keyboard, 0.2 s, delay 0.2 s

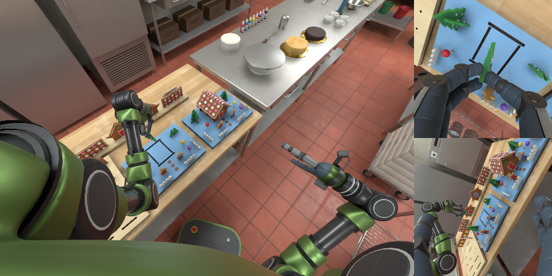R 285 526 254, -57 36 74, 60 80 7, 126, tips 0 -75 146, 12 74 147, -12 74 147. L -290 711 458, -7 97 -21, 33 23 92, 1, tips 0 10 145, 12 -8 146, -12 -7 146. Base. Camera 1773, 0 86 51, 100 0 0

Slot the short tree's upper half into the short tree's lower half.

L> d25 f16 w31 e7 x1
